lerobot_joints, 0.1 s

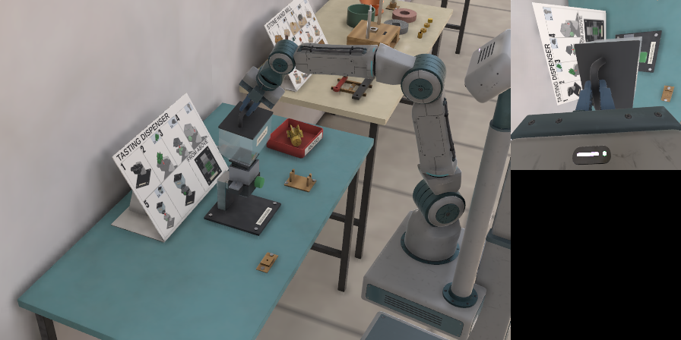R joints -43 9 -30 88 -5 53 -82, 602 122 1148, 52 -2 -85, -84 -14 -52, 11. Torso joints 418. Base. Camera -285 1510 2092, 43 -70 -57, -85 -53 0
{"j1.pos": -42.8, "j2.pos": 9.2, "j3.pos": -30.5, "j4.pos": 88.1, "j5.pos": -4.5, "j6.pos": 53.4, "j7.pos": -82.1, "grip.pos": 10, "t1.pos": 417.8, "forward.pos": 0.0, "left.pos": 0.0, "turn_left.pos": 0.0}

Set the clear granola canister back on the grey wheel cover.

{"j1.pos": -42.6, "j2.pos": 9.2, "j3.pos": -30.3, "j4.pos": 87.8, "j5.pos": -4.1, "j6.pos": 54.1, "j7.pos": -82.3, "grip.pos": 0, "t1.pos": 417.8, "forward.pos": 0.0, "left.pos": 0.0, "turn_left.pos": 0.0}
